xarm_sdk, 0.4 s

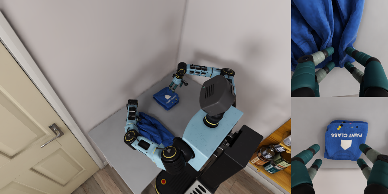R 478 -325 180, 11 1 -99, 0 100 1, 80, tips 18 -48 131, 19 48 131, -19 47 131, -19 -48 131. L 550 95 31, 0 9 -100, 0 100 9, 22, tips 18 19 131, 19 -19 131, -19 -19 131, -19 19 131. Base. Camera -25 480 1146, 48 -44 -76, -69 -72 -2
right.set_servo_cartesian([477.6, -325.3, 179.6, 179.6, 6.4, 179.9])
right.set_gripper_position(609)
right.move_thumb(18.2, -48.0, 131.1)
right.move_index(18.6, 48.2, 131.0)
right.move_middle(-18.6, 47.5, 131.3)
right.move_ring(-18.6, -48.1, 131.0)
left.set_servo_cartesian([550.0, 95.0, 30.6, 174.9, 0.0, -180.0])
left.set_gripper_position(165)
left.move_thumb(18.4, 19.2, 130.9)
left.move_index(18.6, -18.7, 131.1)
left.move_middle(-18.6, -18.6, 130.8)
left.move_ring(-18.6, 18.6, 130.7)
base.move(0.0, 0.0, 0.0)

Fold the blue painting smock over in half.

right.set_servo_cartesian([477.6, -325.4, 179.6, 179.7, 6.4, 179.9])
right.set_gripper_position(610)
right.move_thumb(18.3, -48.2, 131.1)
right.move_index(18.6, 48.6, 131.0)
right.move_middle(-18.6, 47.8, 131.2)
right.move_ring(-18.6, -48.4, 131.0)
left.set_servo_cartesian([550.1, 94.6, 34.8, 182.8, -0.1, -180.0])
left.set_gripper_position(220)
left.move_thumb(18.4, 22.7, 131.0)
left.move_index(18.6, -21.9, 131.1)
left.move_middle(-18.6, -22.7, 130.9)
left.move_ring(-18.6, 21.7, 130.9)
base.move(-0.2, 0.0, 0.0)
